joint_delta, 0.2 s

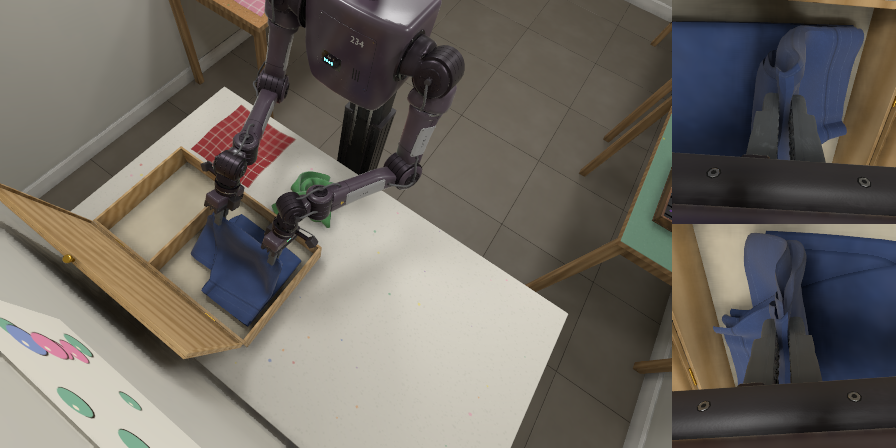R joints 11 5 -25 94 12 -78 -77, 567 -106 157, 44 0 -90, -90 0 -44, 7. L joints 13 8 -25 94 -8 -78 -56, 568 101 157, 44 0 -90, 90 0 44, 8. Torso joints 861. Base. Camera 812 393 1208, -39 -18 -90, -58 81 9

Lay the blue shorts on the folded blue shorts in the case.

R483504497506500493503498 L480498504506495494501500 B500500500
